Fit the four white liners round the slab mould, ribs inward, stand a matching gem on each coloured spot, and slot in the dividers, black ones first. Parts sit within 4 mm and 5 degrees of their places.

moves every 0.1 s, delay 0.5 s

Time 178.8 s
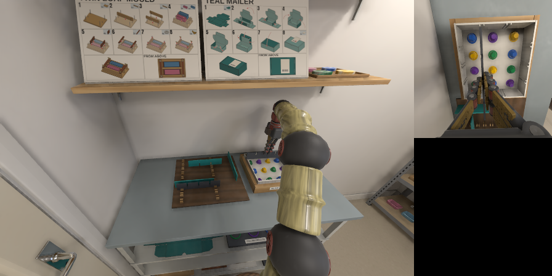C534 R597636420496600500511500401004e564556321

hold
R499498498
R498498498
R497497498
hold
R499498498
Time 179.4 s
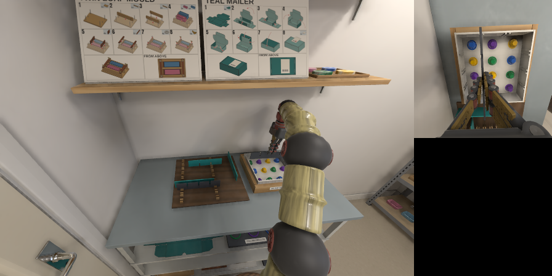C534 R602636421496600499511500401004e567557323

hold
hold
R500504499
R500510499
R500511499
R499507499
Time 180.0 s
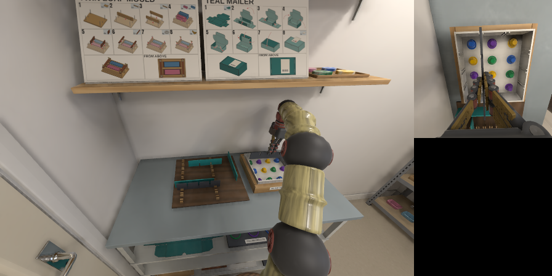C534 R601636420496600499511500401004e567557322

R500502499
R501501498
R502503499
R500507499500501499500
R498511499501501497500
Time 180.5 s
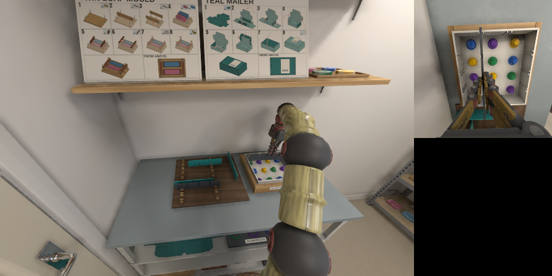C534 R601640420496600499511500401004e567558323

R496514498501500495500
R497518498
R499520498
R500516499
R500511499
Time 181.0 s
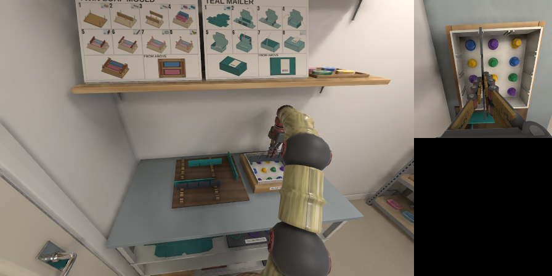C534 R602643421497600499510500400004e568559323

R499504498
R499500498
hold
hold
R499499499500500500510
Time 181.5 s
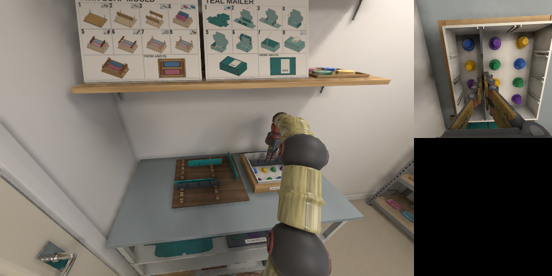C534 R601652420500600500510500401004e567559324

hold
hold
hold
hold
hold
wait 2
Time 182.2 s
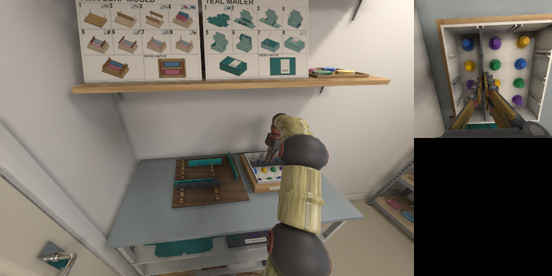C534 R601653420500600500510500401004e567560324

R500495499
R500490499
R500483499
R499476498
R492474495500500500503
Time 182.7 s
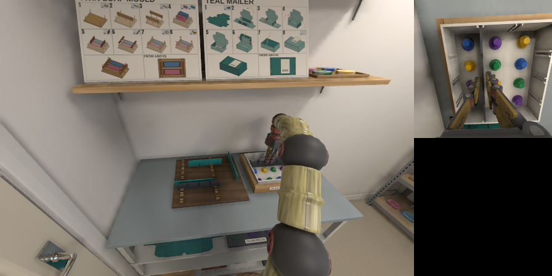C534 R601654420500600500510500401016e567560324

R478475489
R462482483
R449493477
R441502474
R439506473
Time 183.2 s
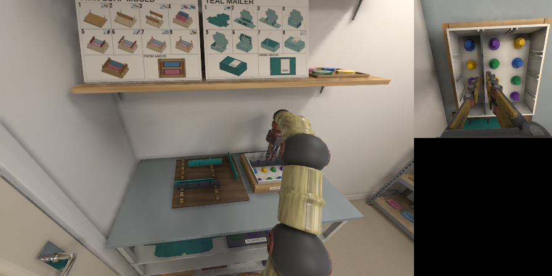C534 R601647420500600500510500401016e566558323

R440505473
R440505472
R440505472
R439505473
R439505473
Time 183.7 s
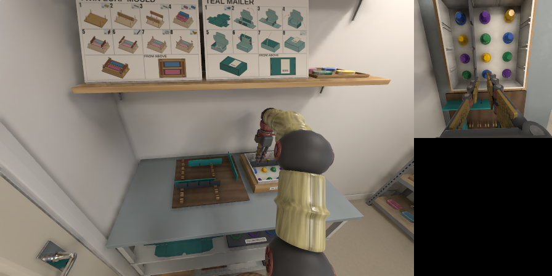C534 R578643411501600501510500401019e556549312

R439505473
R443505474499500501500
R448504477
R458503481
R470502486
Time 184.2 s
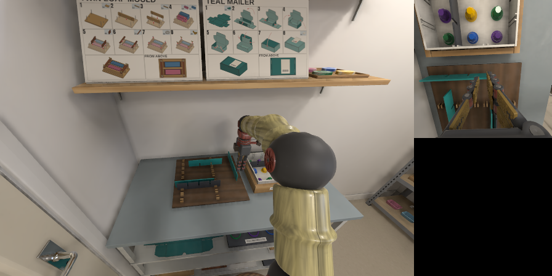C534 R547646398501600501510501401019e545543299

R483501492
R493500497
R499499499
hold
hold
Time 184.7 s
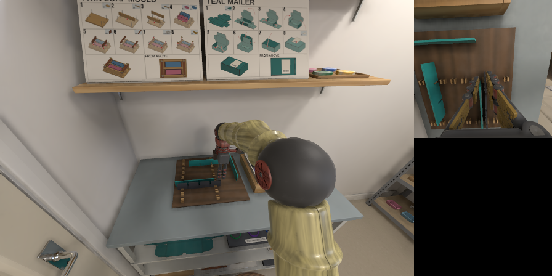C534 R521649386501600500510500401019e538540291

hold
hold
R502499500
hold
R502498500
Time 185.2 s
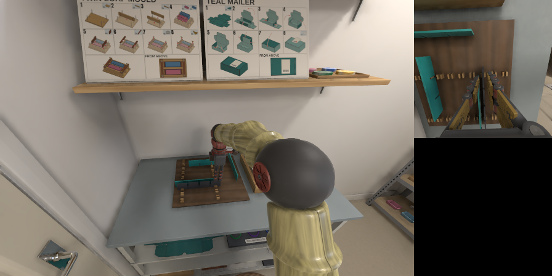C534 R518650385500600500510500401019e537540290

hold
hold
R501509499
R502518499
R502522499
R501517499500500500481
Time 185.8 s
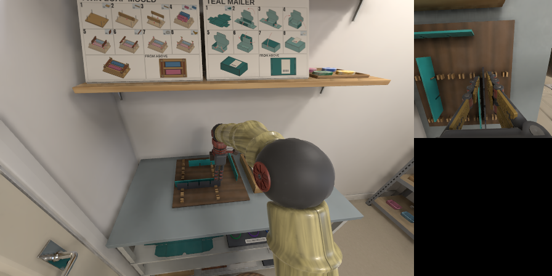C534 R518649385500600500510500401019e537540290

R501510499
R501503499
R501499499
hold
hold
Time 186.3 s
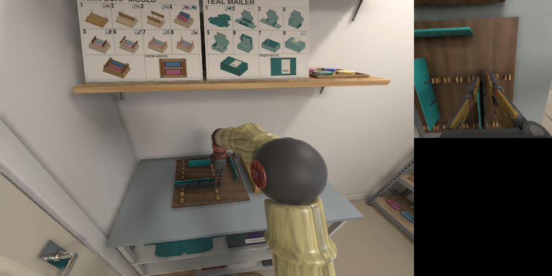C534 R519657385500600500510500401019e537541292

hold
hold
hold
R500491499
R500482499
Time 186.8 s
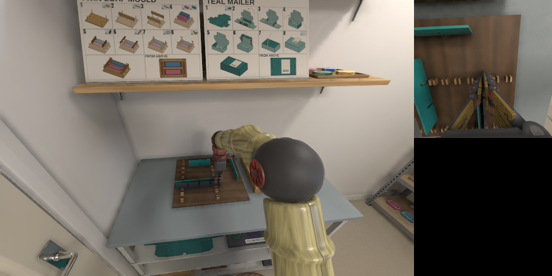C534 R519659385500600500510500401004e536542294

R500473500
R501469499
R501466499
R503466499
R515468502
R529473505
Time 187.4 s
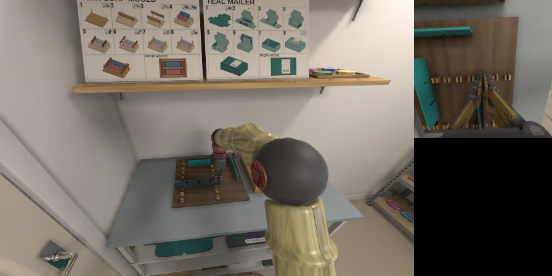C534 R519655385500600500510500401004e537541292

R545485508500500501500
R556494510
R562500510
R562500511
R561501510
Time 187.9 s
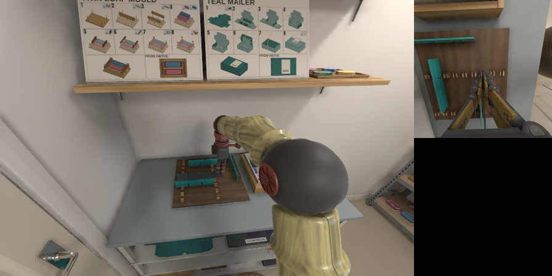C534 R523638386500600500510500401004e538538287

R561500510
R561500510
R561500511
R560501510
R560500510
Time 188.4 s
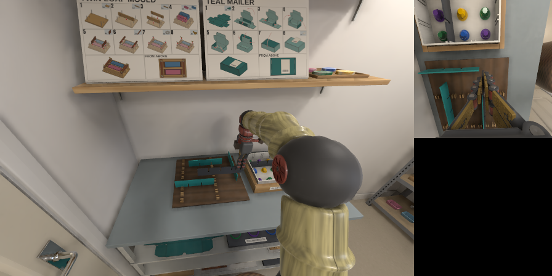C534 R551636391499600500510500401004e545539290

R560500510501500499500
R560500510
R560500510501500500500
R559500510
R554500509500500501500
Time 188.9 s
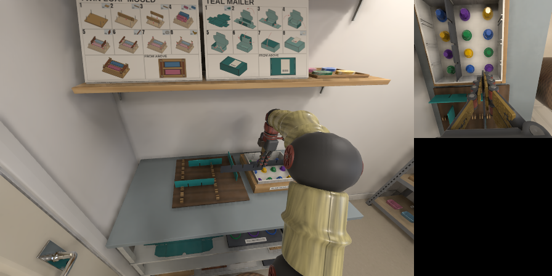C534 R582637396499600499510499401004e554542298

R546500508500500501500
R533499505500500501500
R521499503500500501500
R509497501
hold
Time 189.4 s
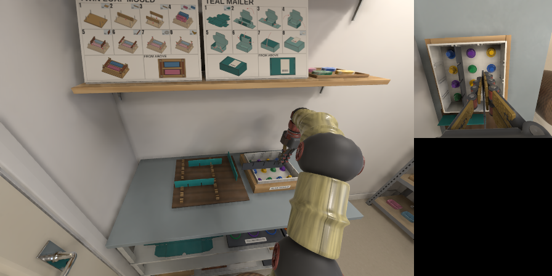C534 R613638402498600500510500401004e567549308

hold
hold
hold
R500499499
hold
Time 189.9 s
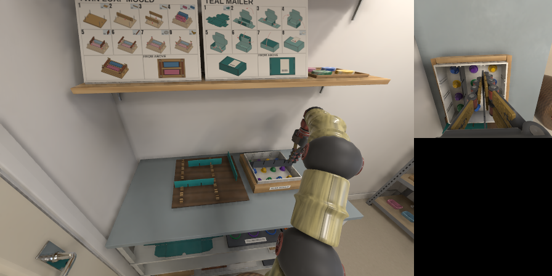C534 R626638404496600499510500401004e576555314

R499498498
R498498498
hold
hold
hold
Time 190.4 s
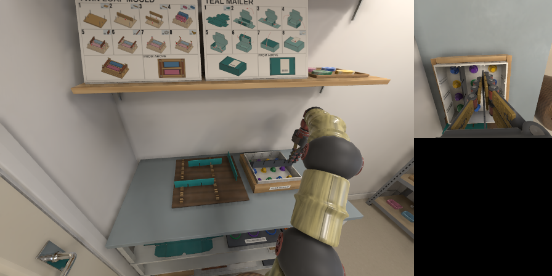C534 R626638404496600499510500401004e576555315

R501497487
R502495474
R505493460501500499500
R507494452501500498500
R510499447500500497500
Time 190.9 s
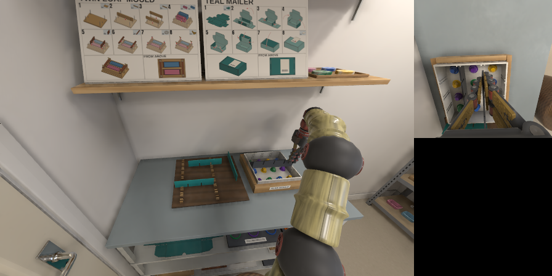C534 R626639404496600499510500401004e576555314

R511504448
R510517456499500499500
R509530467
R505540479
R502540489
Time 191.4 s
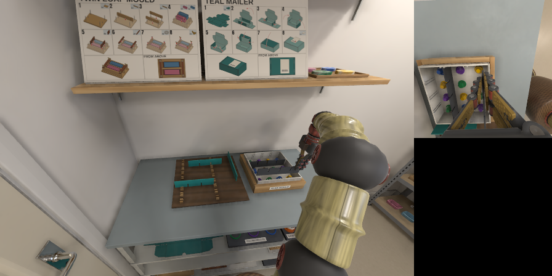C534 R628637387498600501510501401004e573548303

R500533495
R499524497
R499512498
R499505498
hold
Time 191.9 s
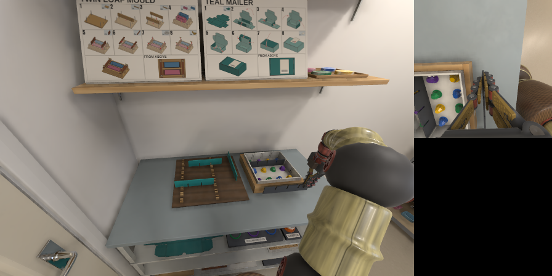C534 R633651370499600500511500401004e572545294

R499499499
hold
hold
R500499499500500500510
R500499499500500500509
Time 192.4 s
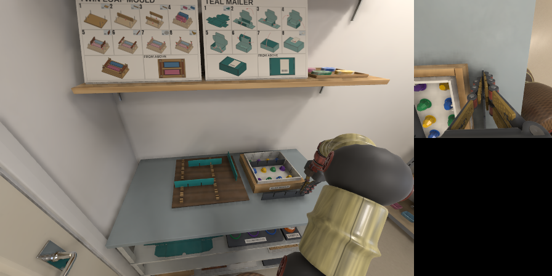C534 R633661369500600500511500401004e573547295

hold
R499499499
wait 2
R494498498
R484498497
R471498496
R458497495
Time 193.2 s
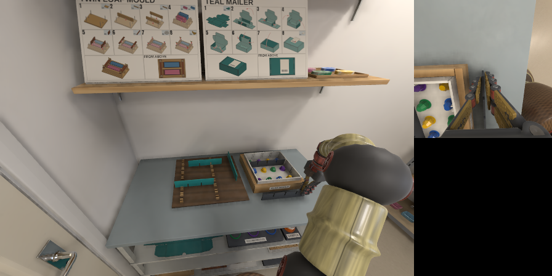C534 R633661369500600500511500401014e574547296

R453498494
R454498494
R465498495
R478498497
R489499498
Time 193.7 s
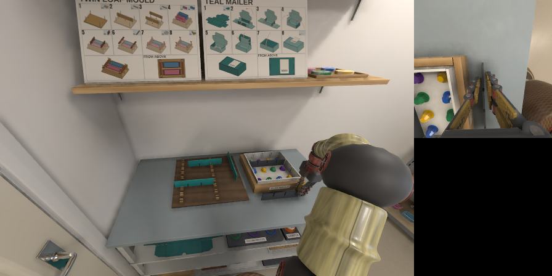C534 R624661368500600500511500401015e570545294

hold
hold
R500498498500501500485
hold
hold
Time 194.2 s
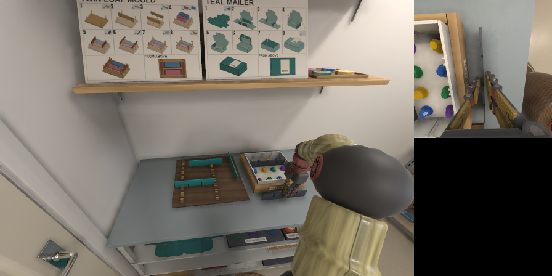C534 R607661367500600500511500401015e561542288

hold
hold
hold
hold
hold
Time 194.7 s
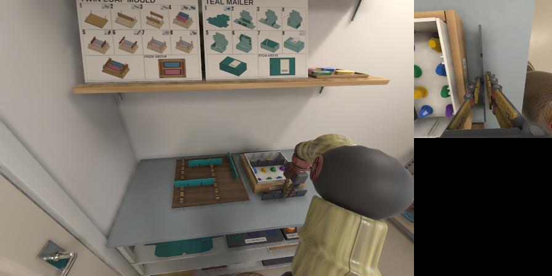C534 R607661367500600500510500400015e561542288

hold
hold
hold
hold
R499497499
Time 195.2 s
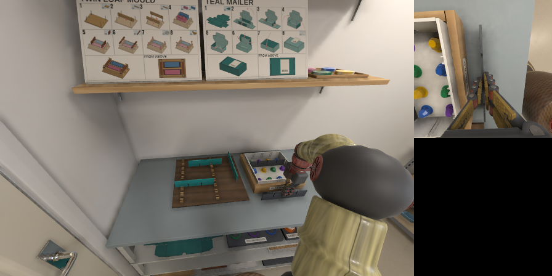C534 R607661367500600500510500400004e561542288

hold
R499497499
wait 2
R499488499
R499477499
R500464499
R500458498
R500453500
